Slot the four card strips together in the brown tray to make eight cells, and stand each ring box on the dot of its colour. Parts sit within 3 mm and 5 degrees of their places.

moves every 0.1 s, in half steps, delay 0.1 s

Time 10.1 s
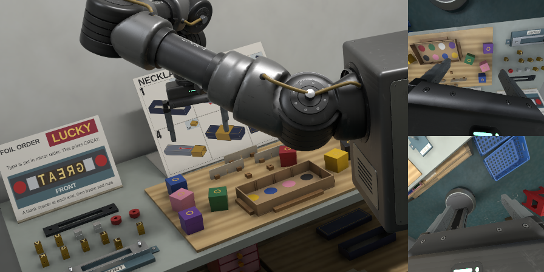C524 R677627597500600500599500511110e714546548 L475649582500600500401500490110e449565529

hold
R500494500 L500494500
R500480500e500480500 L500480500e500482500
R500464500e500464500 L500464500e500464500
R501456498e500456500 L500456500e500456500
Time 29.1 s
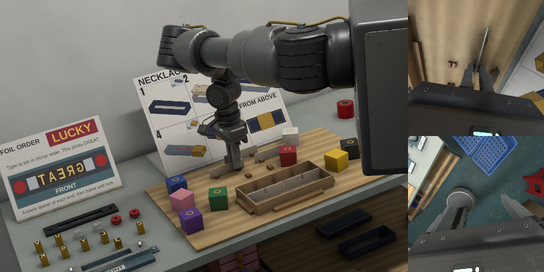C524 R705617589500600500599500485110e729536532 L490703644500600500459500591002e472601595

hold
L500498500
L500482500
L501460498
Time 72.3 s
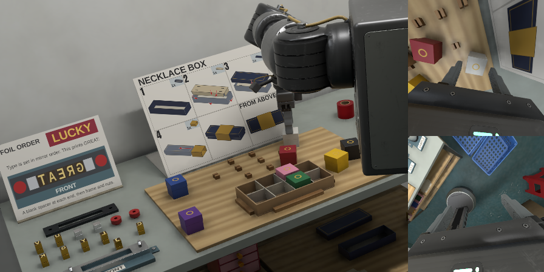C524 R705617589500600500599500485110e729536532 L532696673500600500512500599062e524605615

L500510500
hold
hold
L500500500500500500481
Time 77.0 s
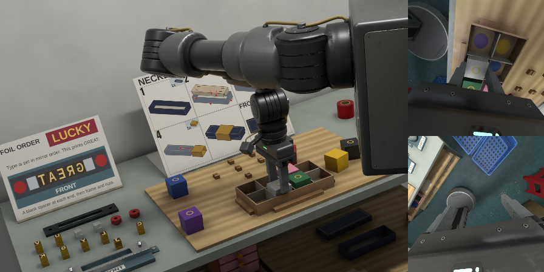C524 R705617589500600500599500485110e729536532 L516698597500600500458500591045e463600588

hold
hold
hold
hold
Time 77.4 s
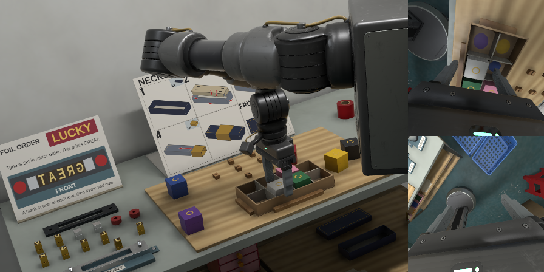C524 R705617589500600500599500485110e729536532 L516698597500600500458500591081e463600588

L500496500e501490503
L500484500
L497466501500502500500
L480446508500506500500
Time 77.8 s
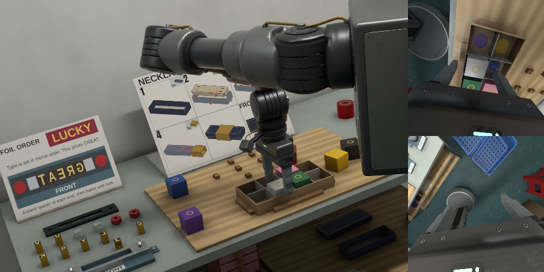C524 R705617589500600500599500485110e729536532 L516694597500600500459500591081e463597588

L455436518500514500500
L421452529500526500500
L395478538500536500500
L381496546500542500500
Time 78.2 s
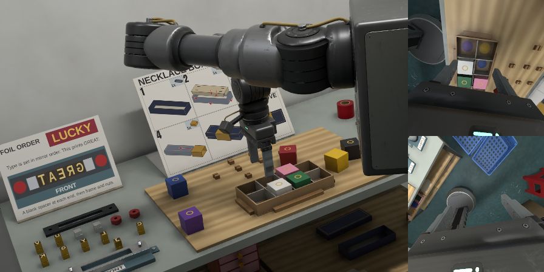C524 R705617589500600500599500485110e729536532 L501684603500600500475500597081e453592576

L378500546500544500500
L381500546499544502500e476496457
L381500546501544503500e481494471
L382502547502542501500e492496483
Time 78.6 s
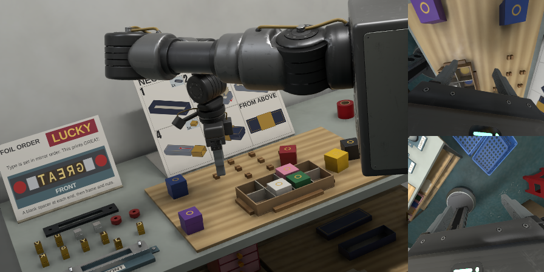C524 R705617589500600500599500485110e729536532 L479685611501600499502501600081e447592567

L384504545502542501500
L390508542502538501500
L405514538501530503500
L437522526501518503500
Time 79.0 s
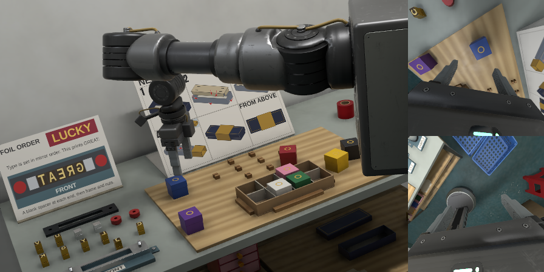C524 R705617589500600500599500485110e729536532 L453686621501600500532500595081e447592566

L466522516501510503500
L488514507
hold
hold
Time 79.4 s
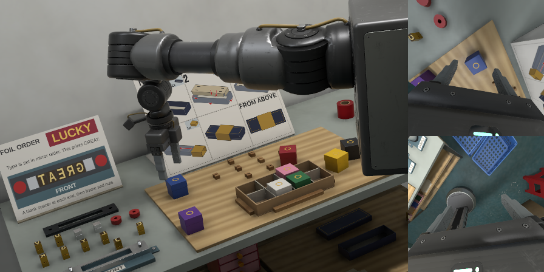C524 R705617589500600500599500485110e729536532 L448689623500600500536500593081e448593568

L500500500
hold
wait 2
L502510501
L502520501
